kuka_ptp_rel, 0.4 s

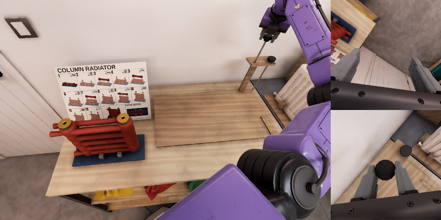R joints 123 90 84 73 21 113 6, 421 -759 376, 20 -48 -85, -92 -39 0, 35. L joints 169 1 -19 86 33 -100 12, 469 372 460, 0 0 -100, 0 100 0, 94. Torso joints 835. Base. Head -33 52. Camera 113 -41 695, 52 -34 -78, -54 -84 0

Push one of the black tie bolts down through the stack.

R: PTP_REL {A1 8.86, A2 -10.96, A3 1.16, A4 -12.91, A5 -9.99, A6 10.98, A7 -13.77}
R: GRIP(23.7)
